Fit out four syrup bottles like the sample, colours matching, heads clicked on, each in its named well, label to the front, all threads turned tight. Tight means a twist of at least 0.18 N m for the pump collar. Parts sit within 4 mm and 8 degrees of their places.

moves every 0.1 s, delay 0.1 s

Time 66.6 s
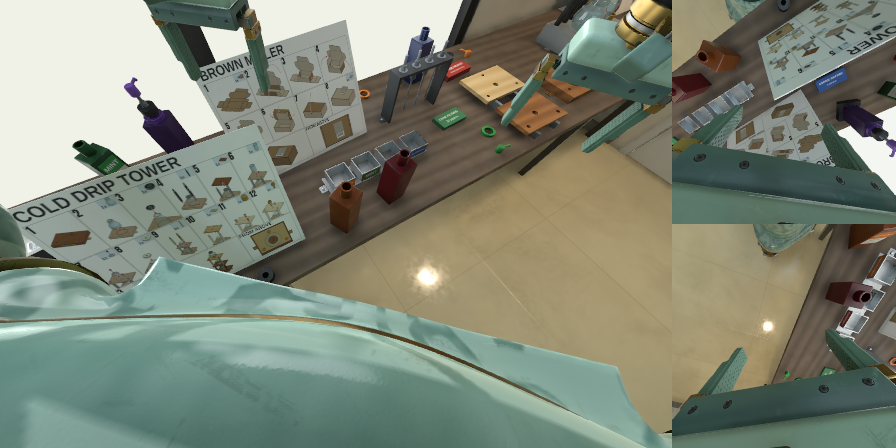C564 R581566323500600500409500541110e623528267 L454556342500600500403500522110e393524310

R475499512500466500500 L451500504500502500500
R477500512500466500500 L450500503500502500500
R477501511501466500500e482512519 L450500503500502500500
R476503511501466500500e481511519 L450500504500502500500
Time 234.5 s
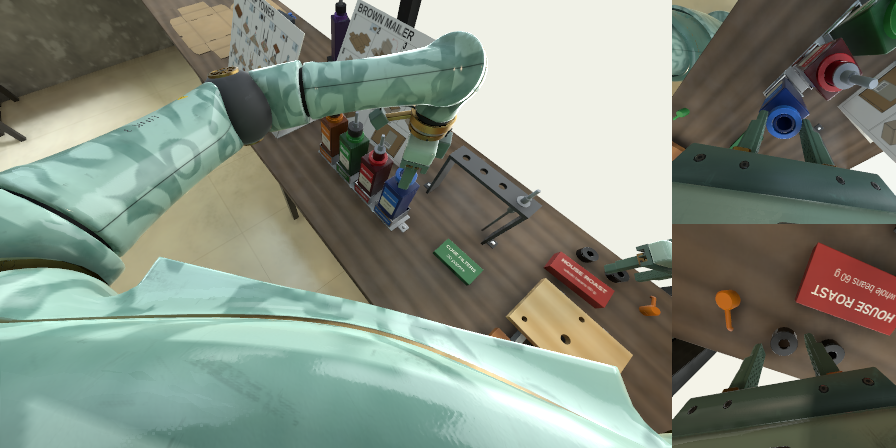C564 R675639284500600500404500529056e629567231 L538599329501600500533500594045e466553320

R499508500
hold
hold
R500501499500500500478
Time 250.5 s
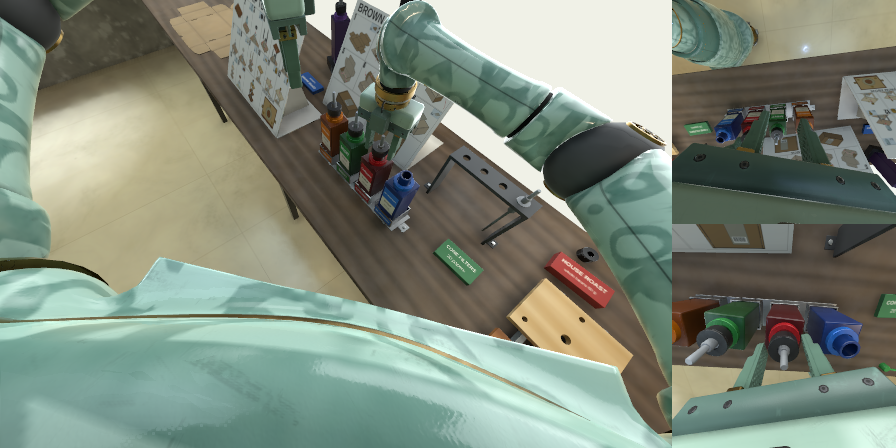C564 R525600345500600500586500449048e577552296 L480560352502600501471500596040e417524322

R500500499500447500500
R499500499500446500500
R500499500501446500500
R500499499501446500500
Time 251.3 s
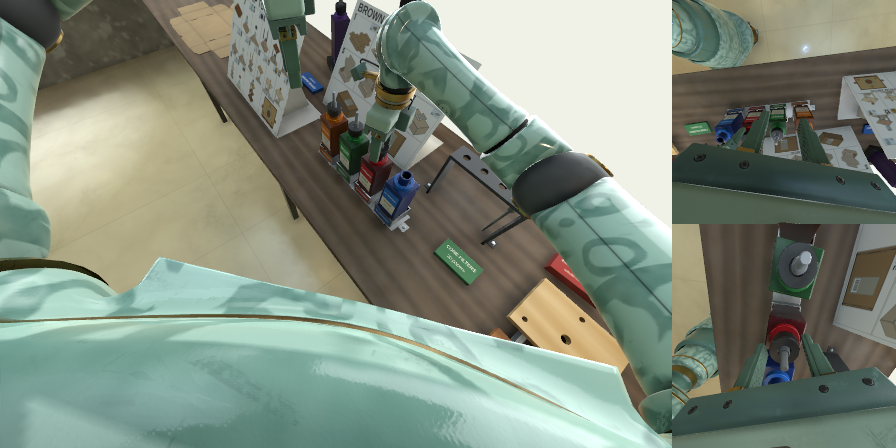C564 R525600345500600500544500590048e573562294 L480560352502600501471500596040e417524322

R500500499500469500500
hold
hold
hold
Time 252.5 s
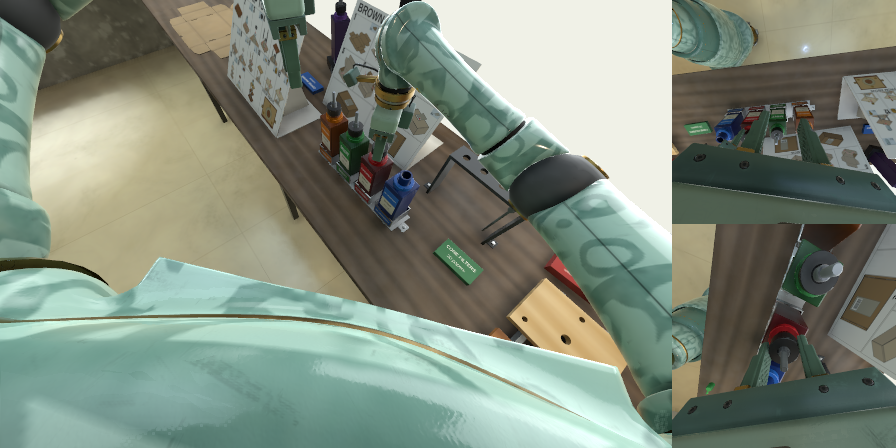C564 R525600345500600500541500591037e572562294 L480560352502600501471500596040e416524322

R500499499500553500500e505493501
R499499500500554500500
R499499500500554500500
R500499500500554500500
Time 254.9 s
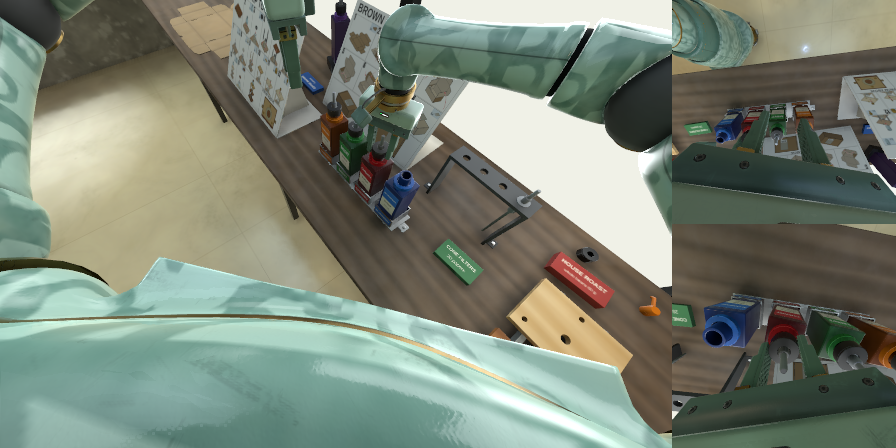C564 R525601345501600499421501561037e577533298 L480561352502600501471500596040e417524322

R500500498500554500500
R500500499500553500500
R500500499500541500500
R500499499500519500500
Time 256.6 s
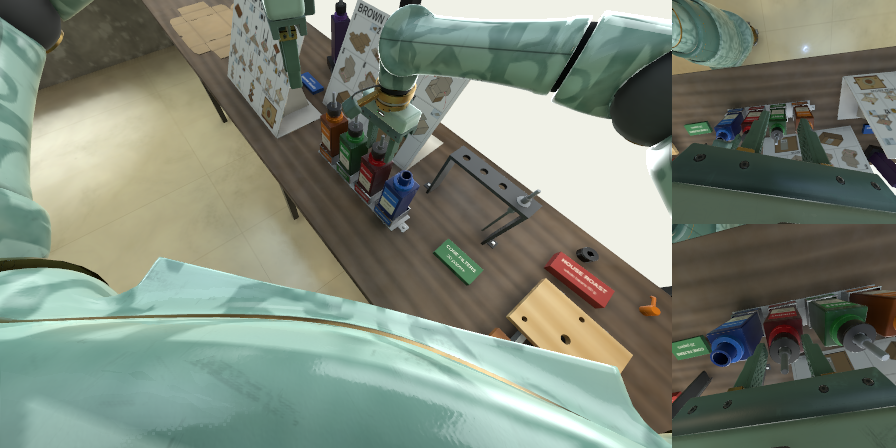C564 R525601345500600499423501564048e578533298 L480561352502600501471500596040e417524322

R500499499501446500500
R500500499500447500500
R500500500500447500500
R500500500500447500500
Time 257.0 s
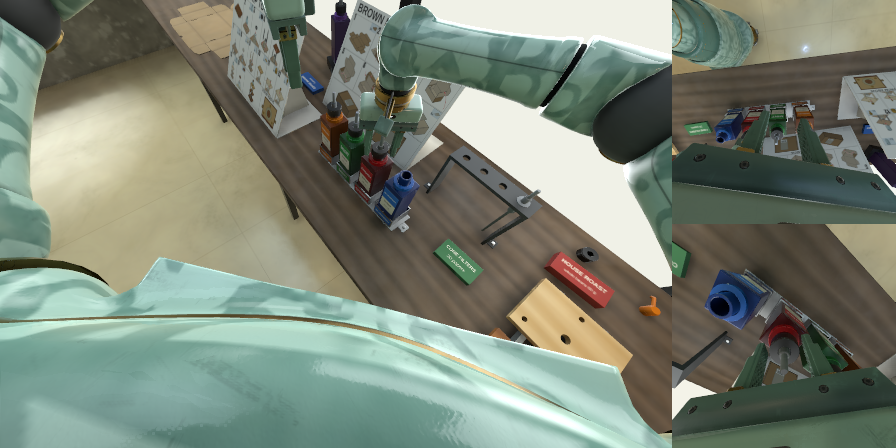C564 R525601345500600500400500496048e578538298 L480561352502600501471500596040e417524322

R500500499500447500500
R499500499500447500500
R500499500500447500500
R500499500500446500500
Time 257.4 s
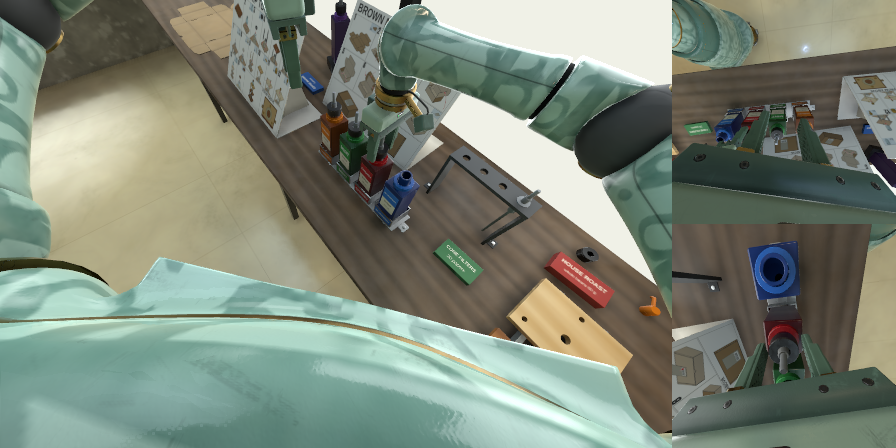C564 R525601345500600499434499425048e578543297 L480561352502600501471500596040e417524322

R500500499501446500500
R500500499501446500500
R500500499500447499500
R499500499500447499500
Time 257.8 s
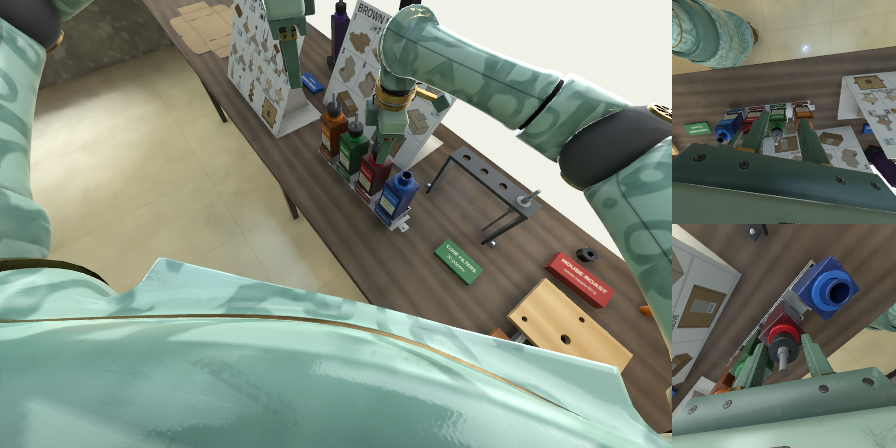C564 R525601345500600500512500401048e578548296 L480561352502600501471500596040e417524322

R500499500500446500500
R500500500500447500500
R500500499500447500500
R500500499500447500500
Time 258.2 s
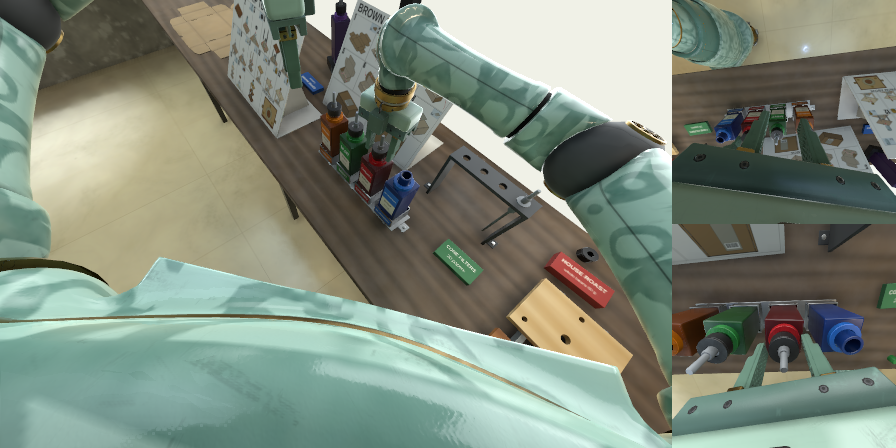C564 R525601345500600499586499449048e576554296 L480561352502600501471500596040e417524322

R500499500501446500500e496514497
R500499500500446500500
R499500499500447500500
R500500499500447500500
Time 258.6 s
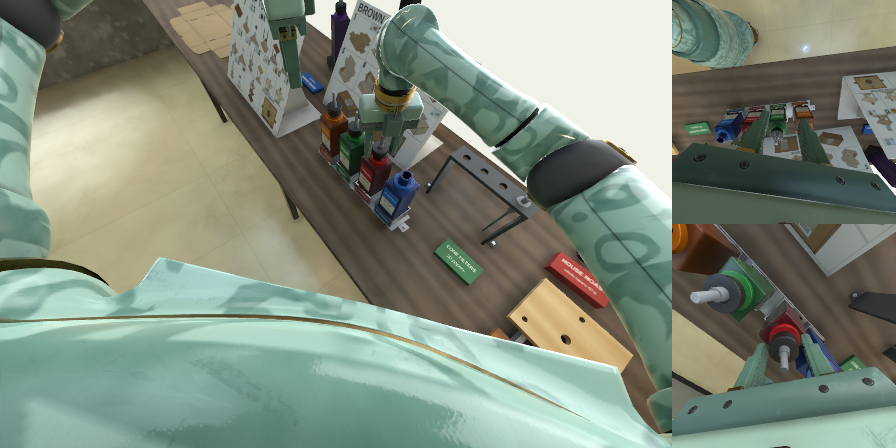C564 R525600345500600500598500519048e574558295 L480560352502600501471500596040e417524322

R500500499500446500500
R500499500500446500500
R499499499500447500500
R500499499500450500500
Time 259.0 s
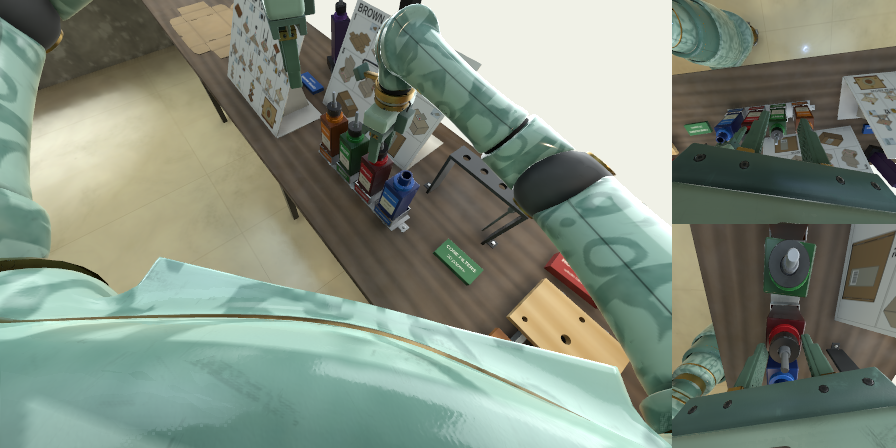C564 R525600345500600500553500585048e572562294 L480560352502600501471500596040e417524322

R500500500500469500500
R500500500500490500500e496505498
hold
hold
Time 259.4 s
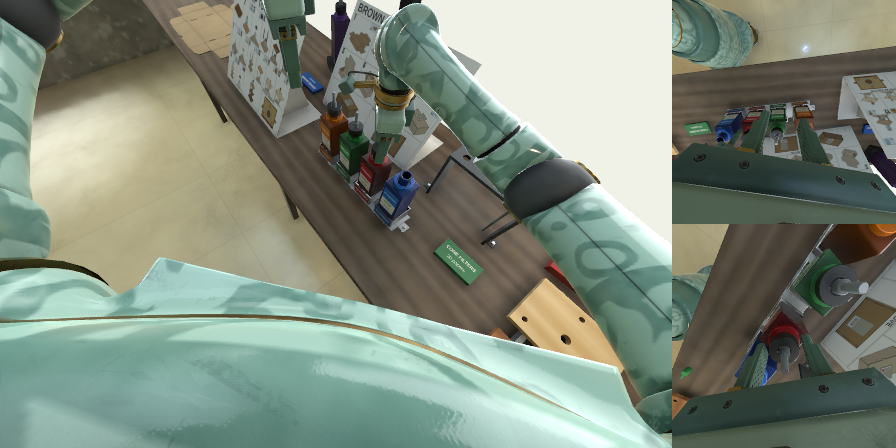C564 R525600345500600500507500600048e571564293 L480560352502600501471500596040e417524322

R500500499500500500486
hold
hold
hold
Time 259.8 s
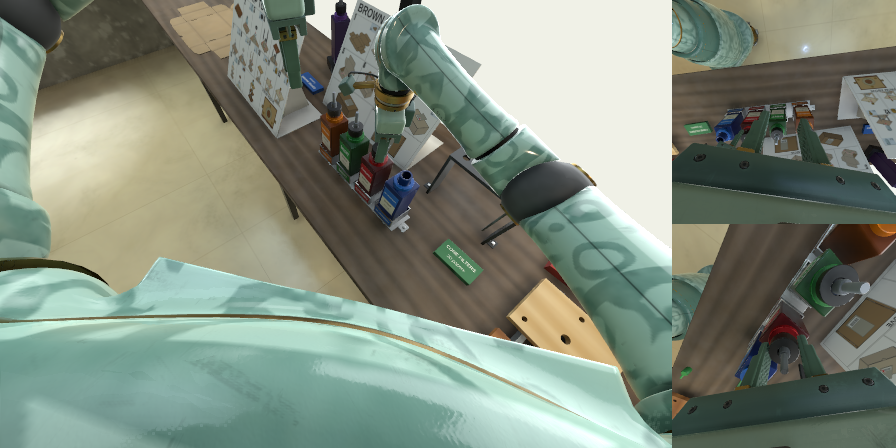C564 R525601345500600500507500600037e570565293 L480561352502600501471500596040e417524322

R500499499500504500500
R500499500500523500495
R500499500500543500500
R500500499501552500500
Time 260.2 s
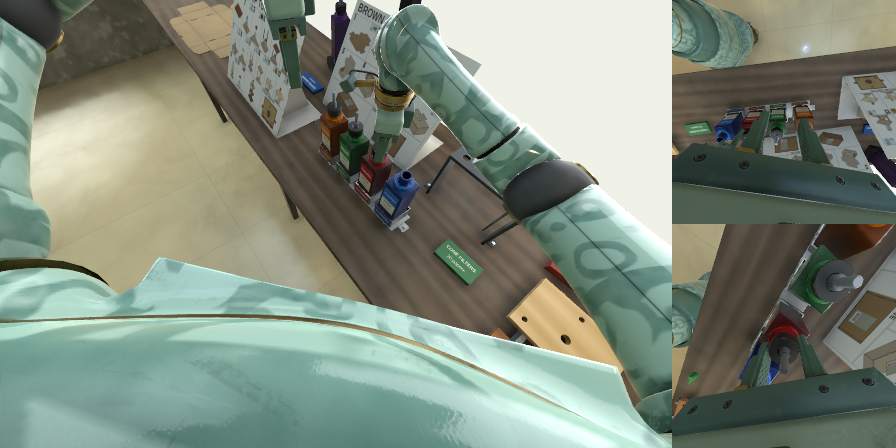C564 R525601345500600499522501598037e571564293 L480561352502600501471500596040e417524322

R500500499501554500500
R500500500500554500500
R499500500500553500500
R499500500500553500500
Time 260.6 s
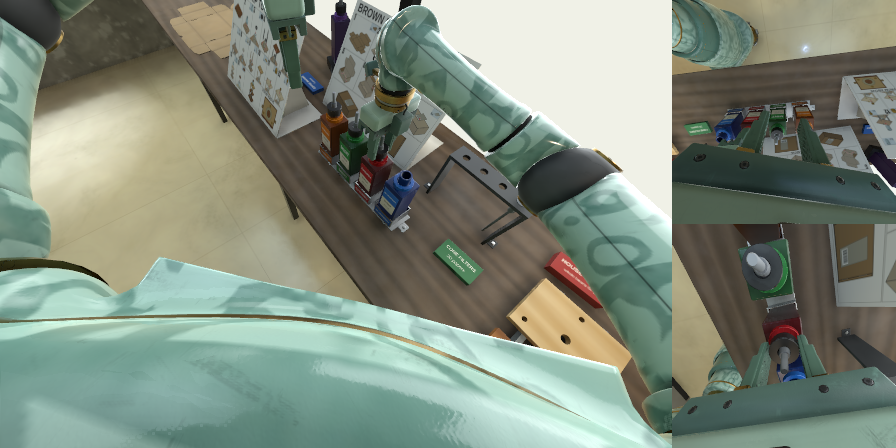C564 R525601346500600500586500551037e574559294 L480561352502600501471500596040e417524322

R500500500500554500500
R500500500500554500500e503494501
R500500500500553500500
R500500500500554500500
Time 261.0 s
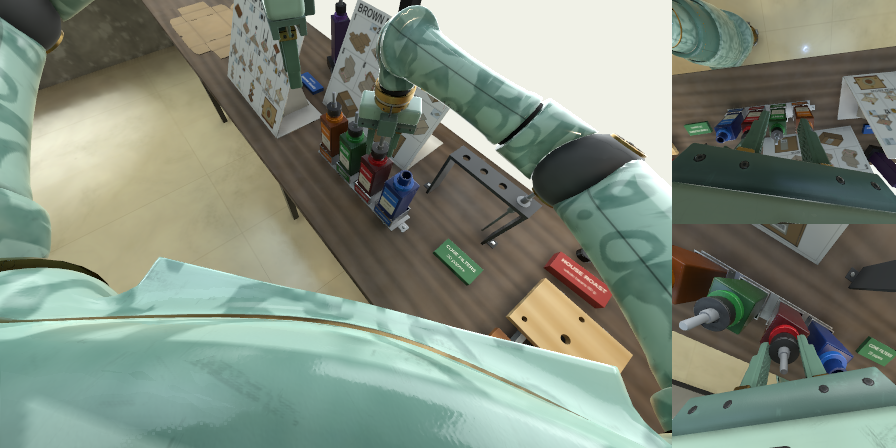C564 R525601346500600500596500472037e576556295 L480561352502600501471500596040e417524322

R500500499500554500500
R500500499500553500500
R500500500500553500500
R500500500500553500500
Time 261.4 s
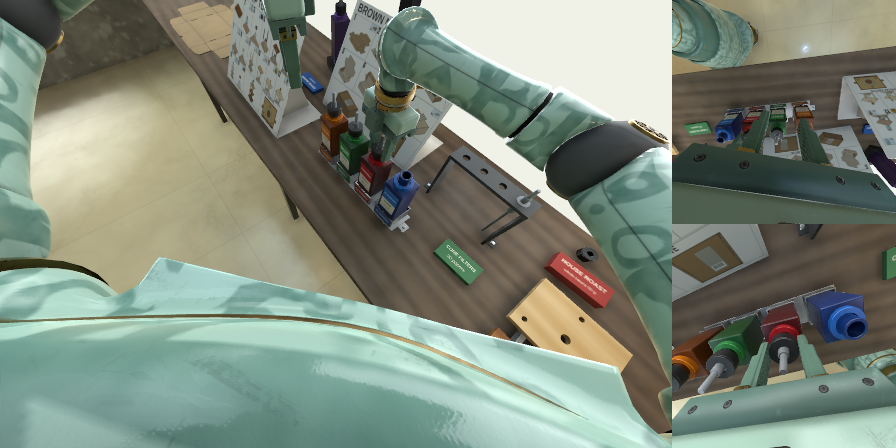C564 R525601346500600500544500410037e577551296 L480561352501600501471500596040e417524322

R500500499500553500500
R500500499500554500500
R500500500500554501500
R500500499500553501500
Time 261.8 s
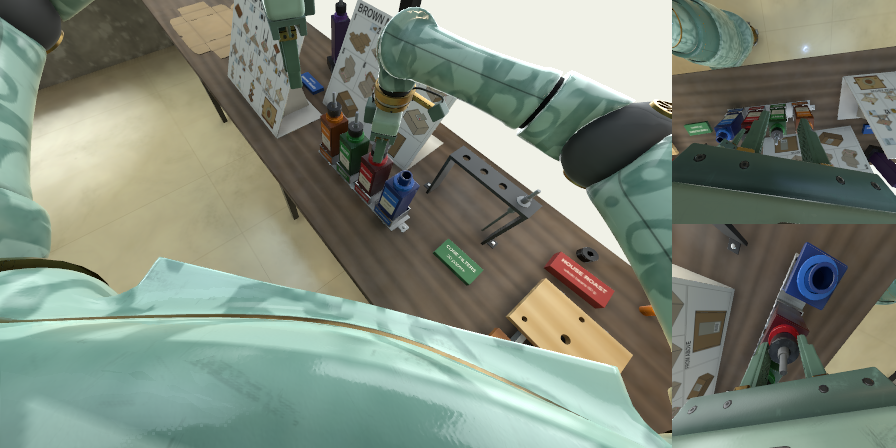C564 R525601346500600500455500411037e578545297 L480561352502600501471500596040e417524322

R500500499500553500500
R500500499499554500500
R500500499500554501500
R500500499500554501500
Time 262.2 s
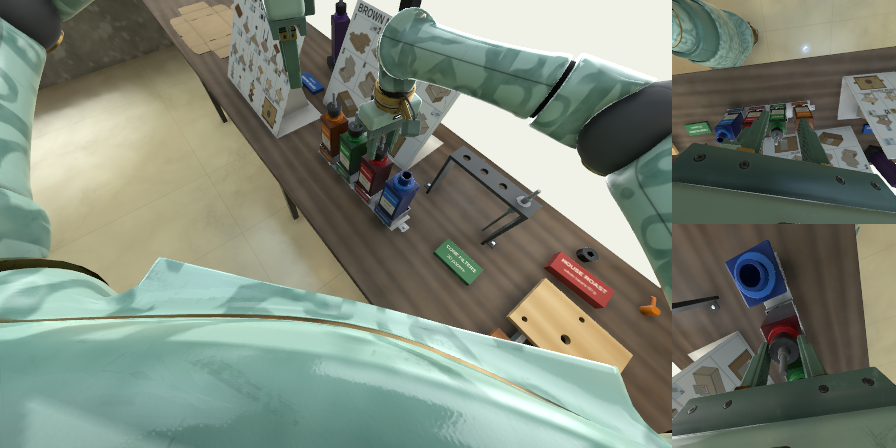C564 R525601345501600500404501473037e579540298 L480561352502600501471500596040e417524322

R500500499500553501500
R500500499500553500500
R500500499500553500500
R500500499500554501500
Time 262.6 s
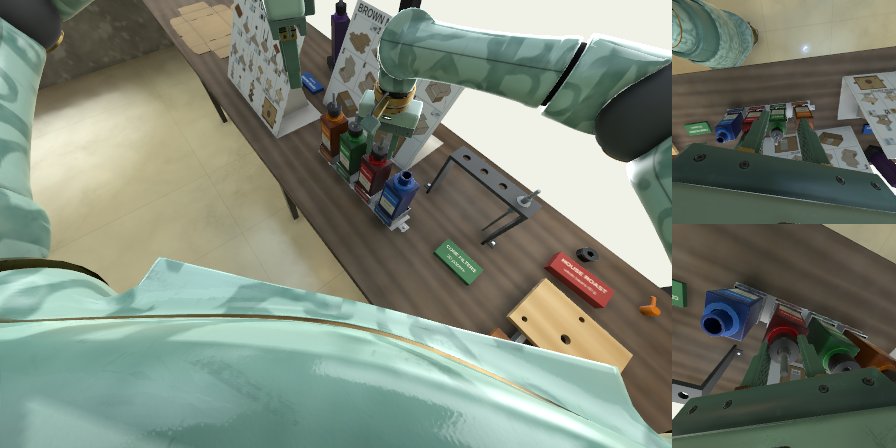C564 R525601345501600500410500543037e578536298 L480561352502600501471500596040e417524322

R500500499500554501500
R499500499500553500500
R499500500500550500500
R500500499500531500500
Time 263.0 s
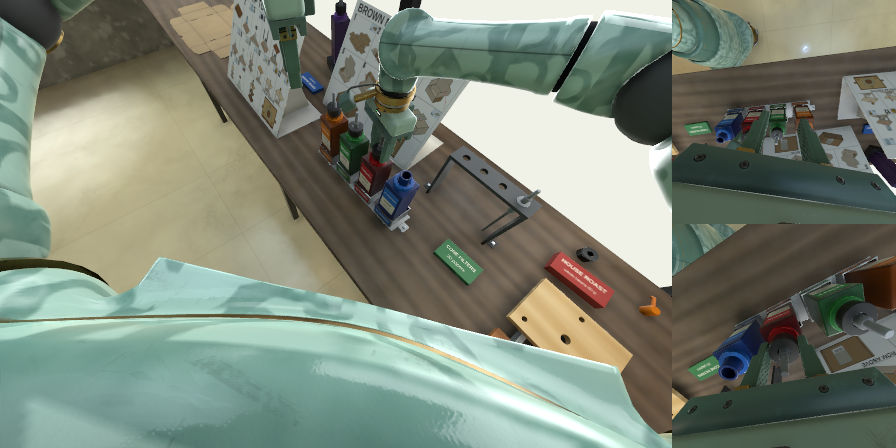C564 R525601345500600500470500595037e577530298 L480561352501600501471500596040e417524322

R500500499500510500500
hold
hold
R500500499500500500511
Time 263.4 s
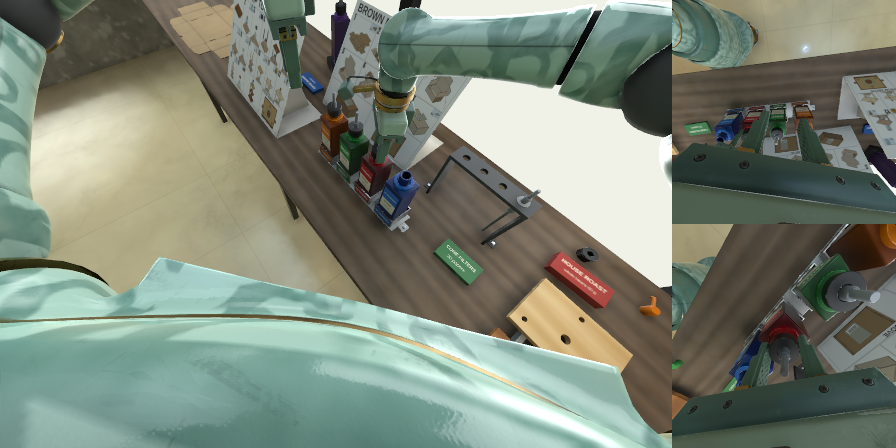C564 R525602345500600500498500600037e576528298 L480561352502600501471500596040e417524322

hold
hold
hold
R500499500500488500500
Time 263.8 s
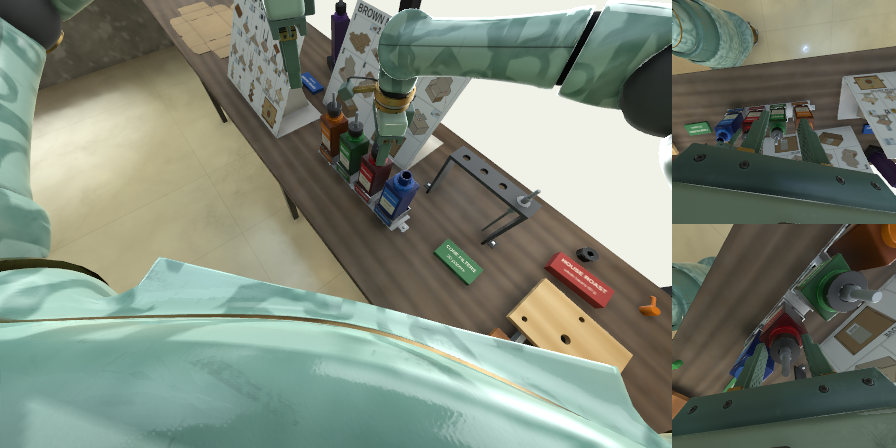C564 R525602345500600499498501600048e576528298 L480561352502600501471500596040e417524322

R500499500500468500500
R500499500500455500500
R500500499500451500500
R500500499500451500500
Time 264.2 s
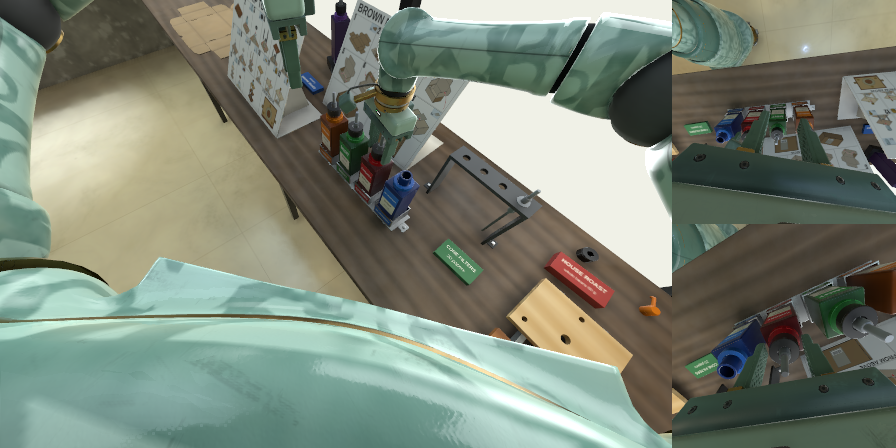C564 R525601345500600499449501586048e577531298 L480561352502600501471500596040e417524322

R500499500500452500500
R500499500501451500500
R500500500500451500500
R500500499500451500500
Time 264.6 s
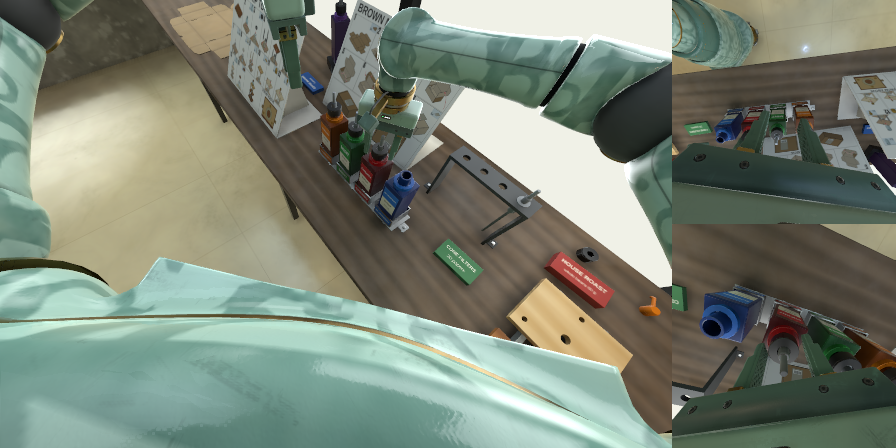C564 R525601345500600500404500527048e578537298 L480561352502600501471500596040e417524322

R500500499500451500500
R501499500501451500500
R500500500500451500500
R499500499500451500500
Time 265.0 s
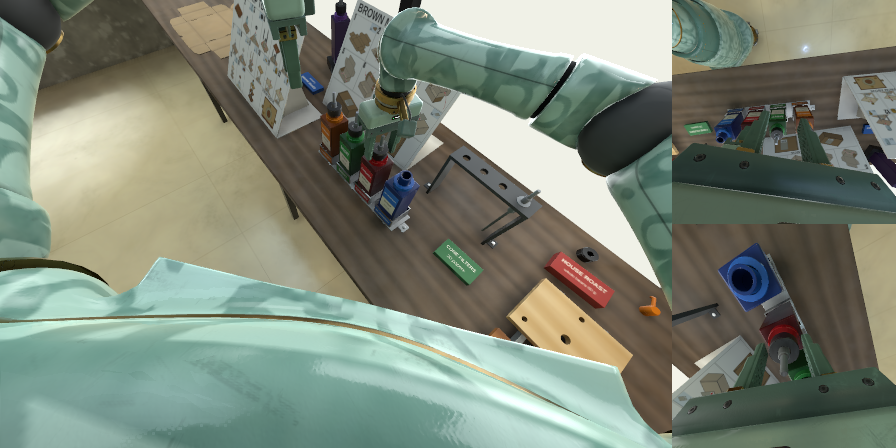C564 R525601346500600500411500454048e579542297 L480561352502600501471500596040e417524322

R499499499500451500500
R500499499500451500500
R500500500501451500500
R500500500501462500500
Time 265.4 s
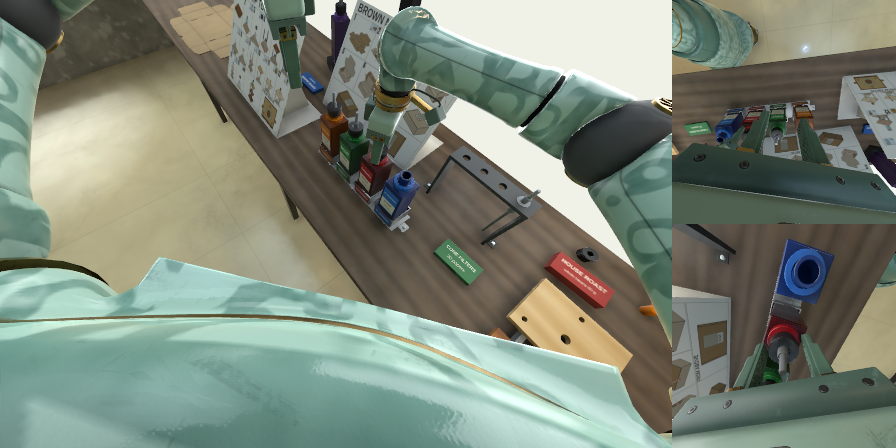C564 R525601345500600499467499406048e578546297 L480561352502600501471500596040e417524322

R500500499500482500500
R500500499
hold
hold
R500499500500500500485
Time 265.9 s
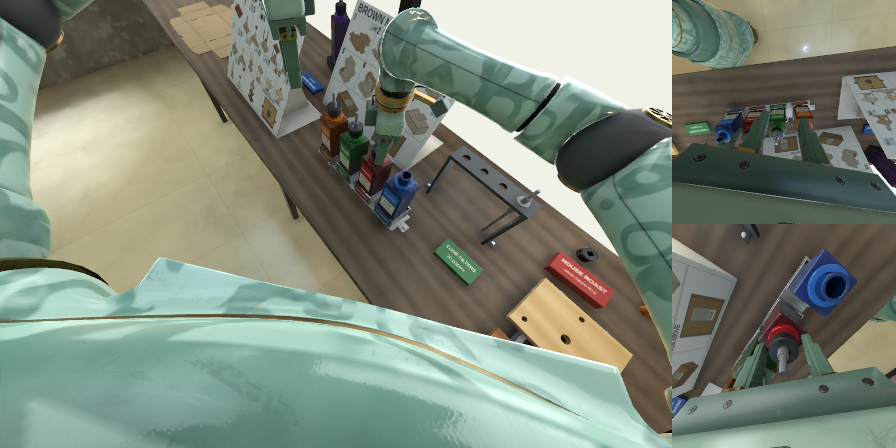C564 R525602345500600500492499400048e578548296 L480561352502600501471500596040e417524322

hold
hold
hold
R499499499501511500495
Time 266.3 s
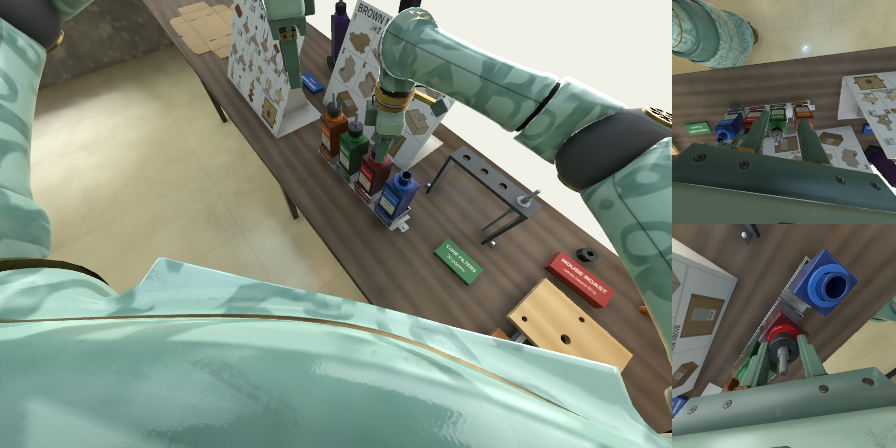C564 R525601346500600499492499400037e578548296 L480561352502600501471500596040e417524322

R499500499501530500500
R500500500500543500500
R500500500500546500500
R499500500500547500500
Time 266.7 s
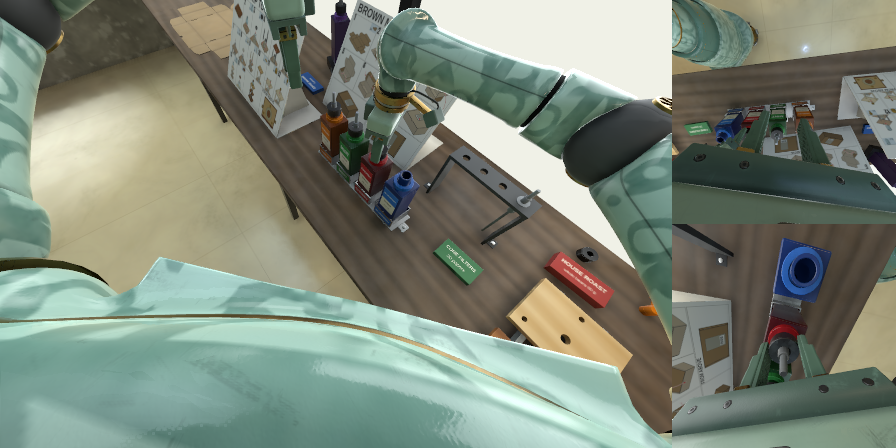C564 R525602346500600500446500416037e578546297 L480561352502600501471500596040e417524322

R499500500500547500500
R499500500500546500500
R500500500501546500500
R500500500501547500500
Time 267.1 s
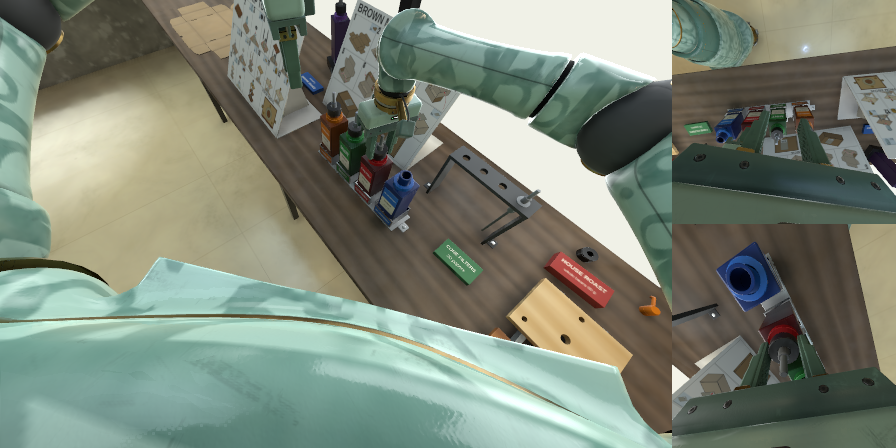C564 R525602346500600500404500472037e578542297 L480561352501600501471500596040e417524322

R500500500500547500500
R499500500500547500500
R499500500500546500500
R500500500500547500500
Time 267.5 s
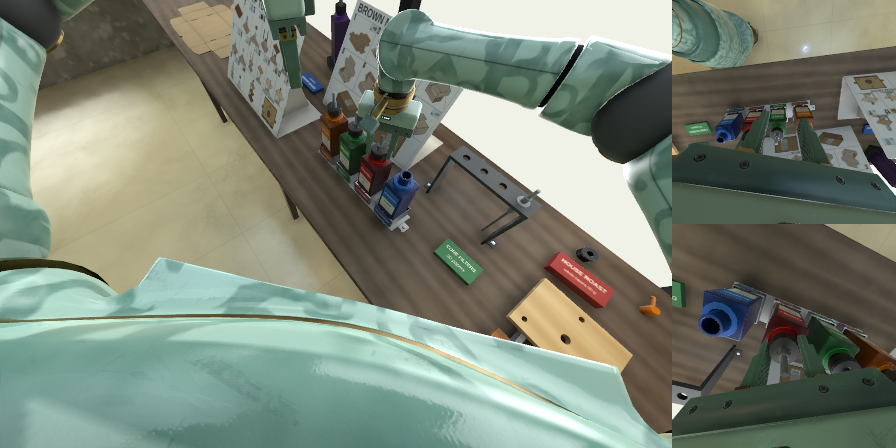C564 R525602346501600500409500542037e578537298 L480561352501600501471500596040e416524322

R499500499500547501500
R499499499500541501500
R499499500500531500500
R500499500501520500500
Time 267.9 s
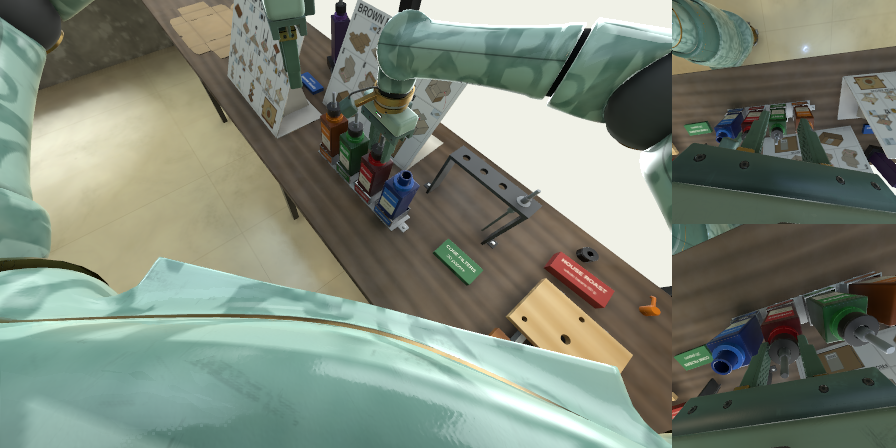C564 R525602346501600500452500588037e577532298 L480561352501600501471500596040e417524322

R499499500501511500500
R499499500500506501500
hold
hold
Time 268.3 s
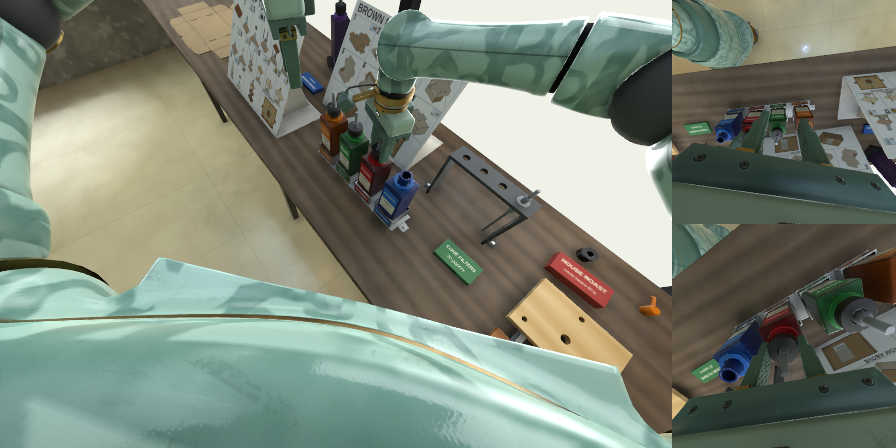C564 R525602346501600500465500594037e577531298 L480561352501600501471500596040e416524322

R499499500500501500511
hold
hold
hold
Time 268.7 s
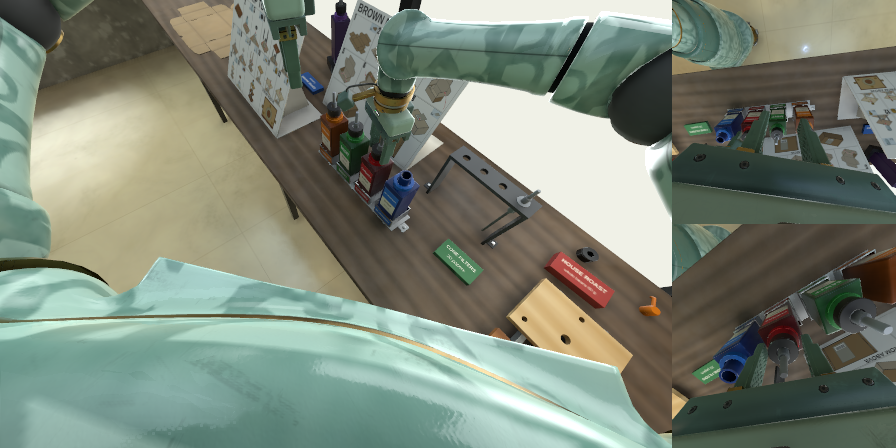C564 R525602346501600500466500594048e577531298 L480561352502600501471500596040e417524322

R501497499500499500500
R502483499500495500500
R505468500500490500500
R513464501500486500500
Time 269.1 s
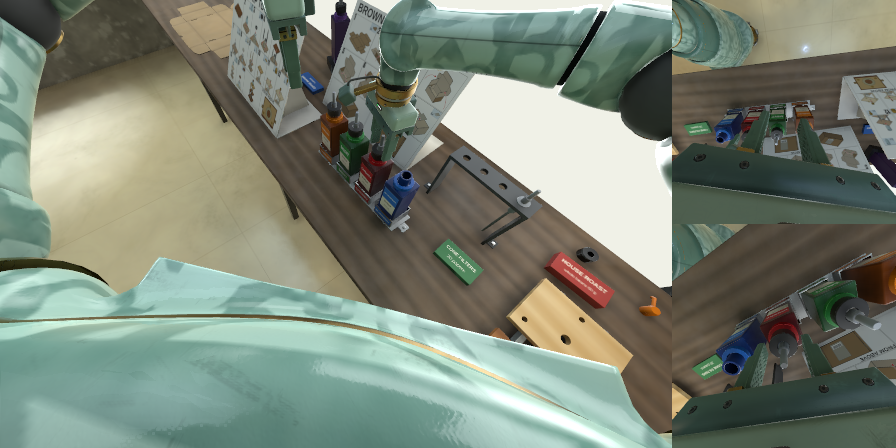C564 R526597346501600500461500592048e577529298 L480561352502600501471500596040e417524322

R523467502500483500500
R535475503500482500500
R543484502500481500500
R547493498500480500500
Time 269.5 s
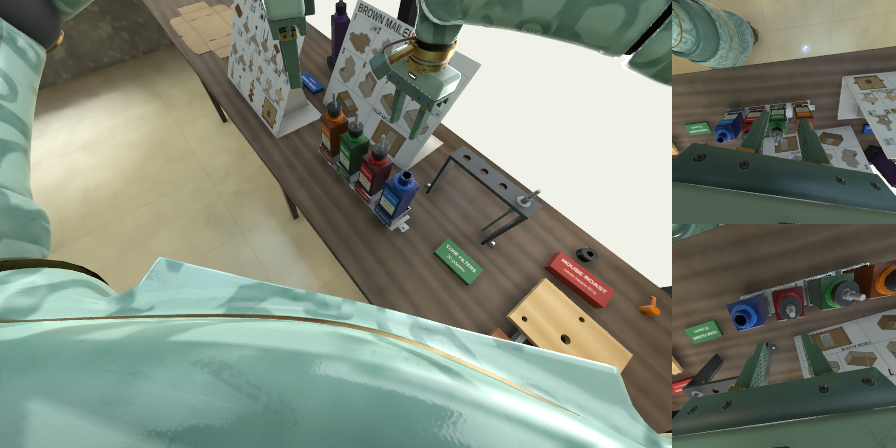C564 R538584347500600501438500579048e585523295 L480561352502600501471500596040e417524322

R549498494499480499480
R549500491499480499500
R547500487500480500500
R546500483500480500500
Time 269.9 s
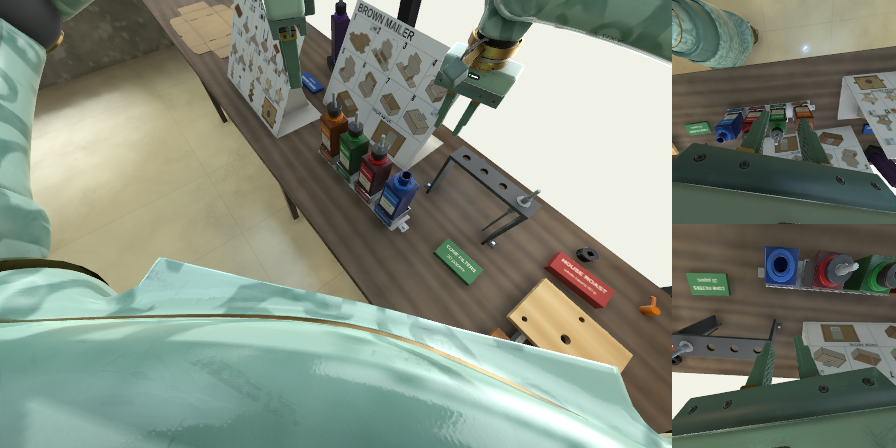C564 R559583344500600500417500556028e601526288 L480561352502600501471500596040e417524322

R545501479499481500500
R543501475499481499500
R540501472500480499500
R538502468500480500500
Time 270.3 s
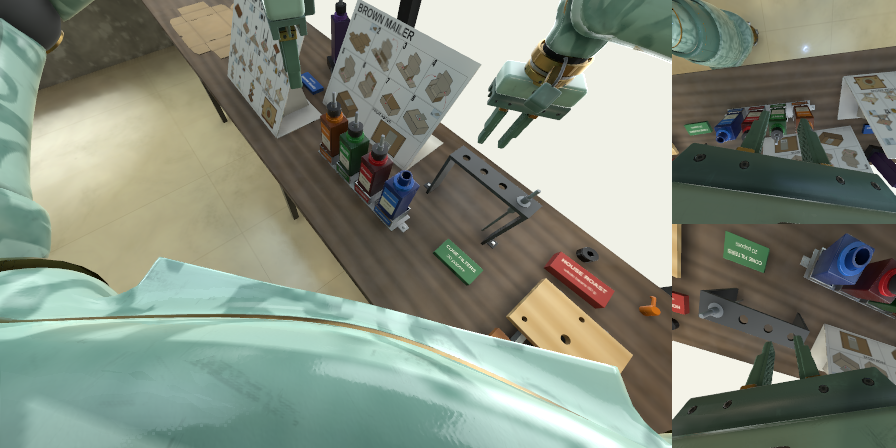C564 R579584335500600500404500528028e616529275 L480561352502600501471500596040e416524322

R535503464499481500500
R531503463499483500500
R527504465499486500500
R519506473499492499500
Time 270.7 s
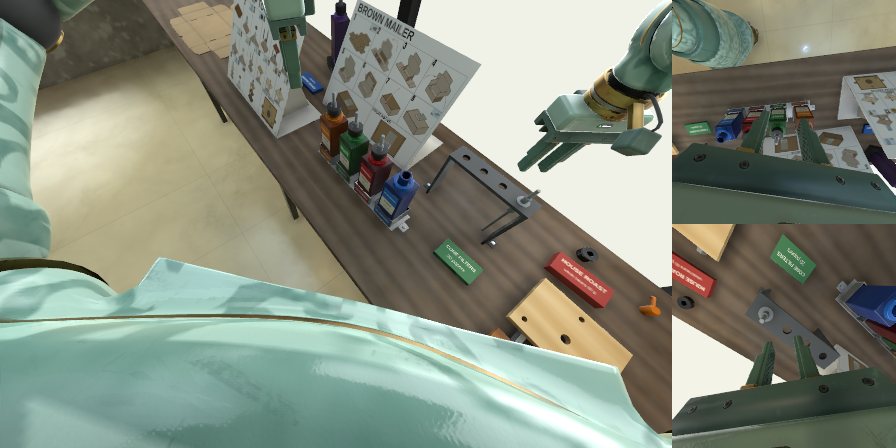C564 R594585319499600500400499501028e628532258 L480561352502600501471500596040e416524322

R511507481499497499500
R505504491
hold
hold
